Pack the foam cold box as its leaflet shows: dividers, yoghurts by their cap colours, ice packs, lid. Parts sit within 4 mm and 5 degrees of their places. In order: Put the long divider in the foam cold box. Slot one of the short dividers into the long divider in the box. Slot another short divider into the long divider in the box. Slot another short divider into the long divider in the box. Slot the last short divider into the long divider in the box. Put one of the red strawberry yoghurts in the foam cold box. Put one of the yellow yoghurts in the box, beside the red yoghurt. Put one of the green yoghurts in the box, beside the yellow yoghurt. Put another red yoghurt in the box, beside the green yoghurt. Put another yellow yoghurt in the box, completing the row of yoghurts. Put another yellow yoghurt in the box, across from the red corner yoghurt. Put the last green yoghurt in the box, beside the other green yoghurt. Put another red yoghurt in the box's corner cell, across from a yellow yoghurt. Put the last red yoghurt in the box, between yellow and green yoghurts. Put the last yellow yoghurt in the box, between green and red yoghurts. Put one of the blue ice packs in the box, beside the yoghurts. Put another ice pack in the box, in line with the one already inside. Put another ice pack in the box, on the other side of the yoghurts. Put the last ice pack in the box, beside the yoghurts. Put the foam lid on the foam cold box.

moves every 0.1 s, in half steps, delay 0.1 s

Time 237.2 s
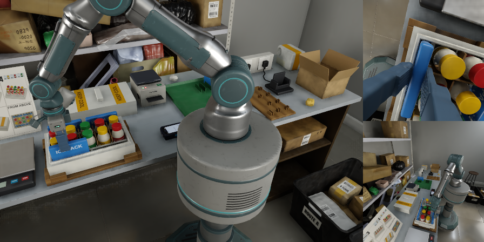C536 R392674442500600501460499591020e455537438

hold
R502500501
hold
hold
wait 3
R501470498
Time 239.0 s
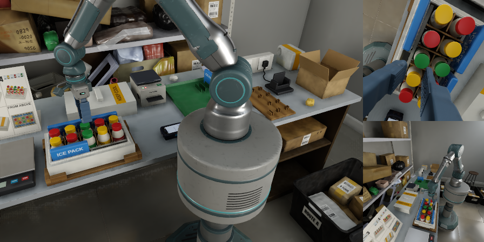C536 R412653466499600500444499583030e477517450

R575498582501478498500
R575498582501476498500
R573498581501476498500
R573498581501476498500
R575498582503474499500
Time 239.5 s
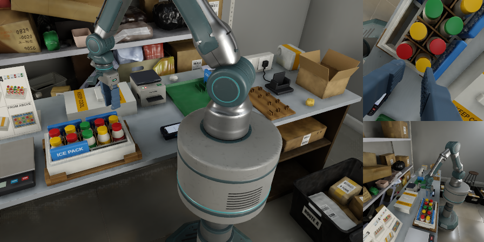C536 R432653488500600499427500569033e486514462

R575498582503474499500
R575496582501474498500
R575498582501474498500
R573498584503474499500
R573498584503474499500
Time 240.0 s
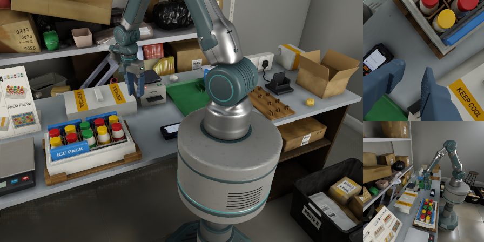C536 R451653510500600499413500549033e496512472

R573496584501472498500
R575498582501472498500
R575498582501474498500
R573498584503474499500
R573498584503474499500
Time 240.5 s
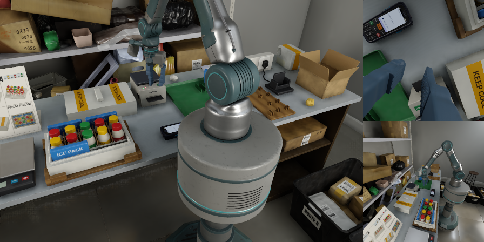C536 R471653533499600499403500525033e506514483

R573498584501474498500
R573498581501474498500
R573498581501474498500
R575496582501474498500
R573496584501474498500
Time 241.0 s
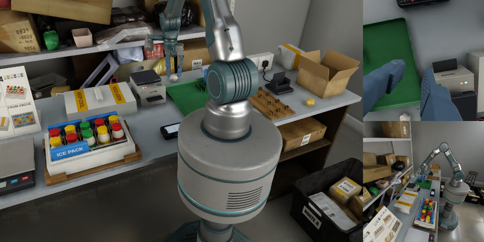C536 R490653555499600499400499501033e515519495

R572498583501476498500
R573498581501478498500
R573498581503478499500
R573498581503478499500
R571498580501478498500
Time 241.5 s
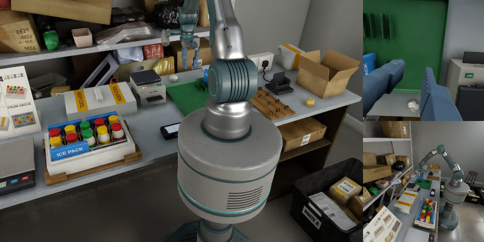C536 R510653578499600499402499478033e525528507

R570498582501480498500
R570502582501482498500
R570510579503484499500
R569522576503488499500
R562542569
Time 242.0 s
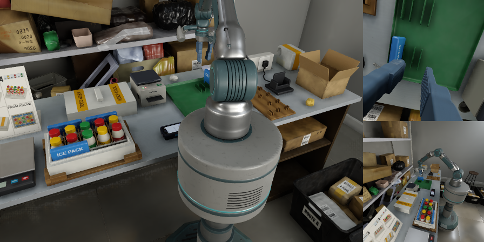C536 R529655600500600499408499461033e534543520

R550560558
R530566537
R515558517
R503532502
hold
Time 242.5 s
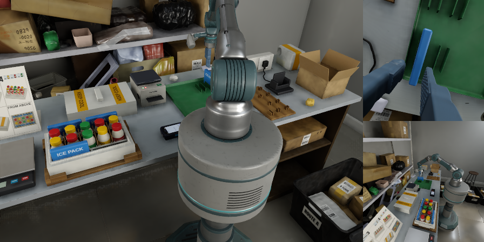C536 R539670612500600499408499460033e538559528

R498498496
R497498498500500500500
hold
hold
hold
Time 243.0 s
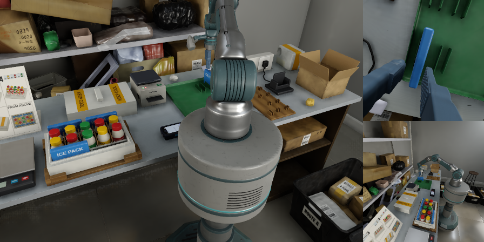C536 R539670612500600499408499460033e538559528

hold
R498496496
R496496495
hold
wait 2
R498512496
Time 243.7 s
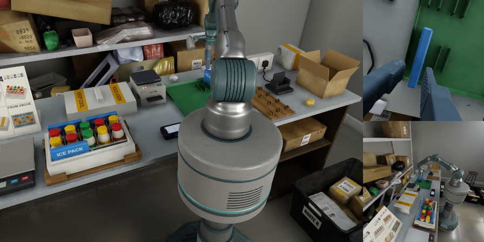C536 R539670611500600499408499460033e538559528

R499528494
R499540497
R500542500
R499538497
R499528497500500500481
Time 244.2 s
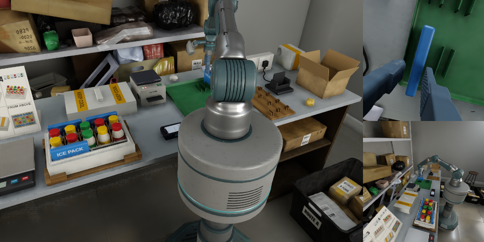C536 R539680611500600499408499460033e538565530

R501514498
R503502499
R503496499
hold
hold
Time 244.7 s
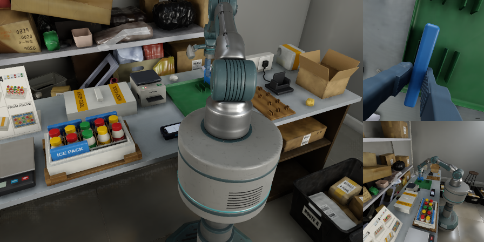C536 R539683611500600499408499460020e538567531

hold
R499496497501500498490
hold
hold
R499474497
R499448497
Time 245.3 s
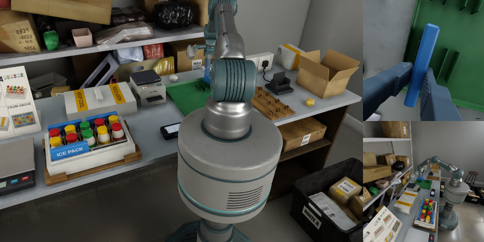C536 R540682611500600499408500460020e538566530

R498416496
R497400491500502500500
R488392482500508500500
R480396469500516500500
R465410452500520500500
